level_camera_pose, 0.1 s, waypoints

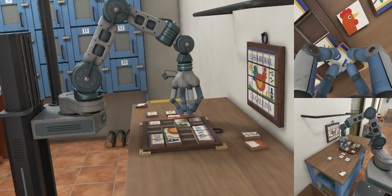R 138 345 1253, 1 100 0, 98 -1 19, 30, tips 0 -24 157, 23 0 157, 0 24 157, -25 0 157. Base. Camera 1224, -2 22 97, 100 8 0
R534586563501600500598499519030t500500500i500500500m500500500r500500500 B500500500

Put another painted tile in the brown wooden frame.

R514586551500600500559500581015t500513494i482500491m500482491r519500491
